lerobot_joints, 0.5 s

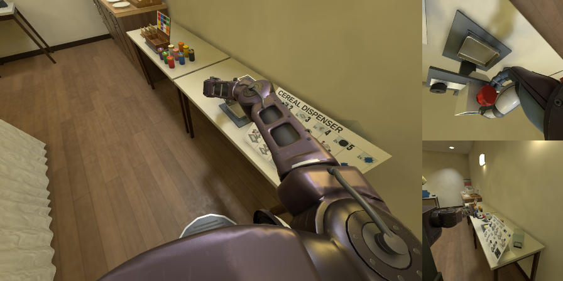R joints 83 14 -122 41 46 -64 -39, 694 -302 195, 32 -95 0, 47 16 -87, 47, tips 14 8 104, 20 68 105, 6 68 105, -9 36 48, -18 35 43. Torso joints 692. Base. Camera 121 -20 641, 54 -14 -83, -25 -97 0
{"j1.pos": 83.5, "j2.pos": 14.3, "j3.pos": -121.7, "j4.pos": 40.7, "j5.pos": 46.3, "j6.pos": -64.0, "j7.pos": -38.7, "grip.pos": 58, "thumb_x.pos": 13.6, "thumb_y.pos": 8.5, "thumb_z.pos": 104.4, "index_x.pos": 19.8, "index_y.pos": 68.0, "index_z.pos": 105.4, "middle_x.pos": 5.8, "middle_y.pos": 67.7, "middle_z.pos": 105.2, "ring_x.pos": -8.7, "ring_y.pos": 36.2, "ring_z.pos": 47.7, "little_x.pos": -18.3, "little_y.pos": 34.9, "little_z.pos": 43.1, "t1.pos": 691.5, "forward.pos": 0.0, "left.pos": 0.0, "turn_left.pos": 0.0}

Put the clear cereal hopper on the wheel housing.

{"j1.pos": 87.0, "j2.pos": 16.5, "j3.pos": -119.2, "j4.pos": 54.3, "j5.pos": 46.9, "j6.pos": -71.0, "j7.pos": -33.0, "grip.pos": 73, "thumb_x.pos": 12.7, "thumb_y.pos": 4.1, "thumb_z.pos": 104.3, "index_x.pos": 19.8, "index_y.pos": 75.8, "index_z.pos": 105.4, "middle_x.pos": 5.8, "middle_y.pos": 75.3, "middle_z.pos": 105.4, "ring_x.pos": -8.6, "ring_y.pos": 33.8, "ring_z.pos": 55.0, "little_x.pos": -18.3, "little_y.pos": 34.0, "little_z.pos": 49.0, "t1.pos": 691.6, "forward.pos": 0.1, "left.pos": 0.0, "turn_left.pos": 0.0}
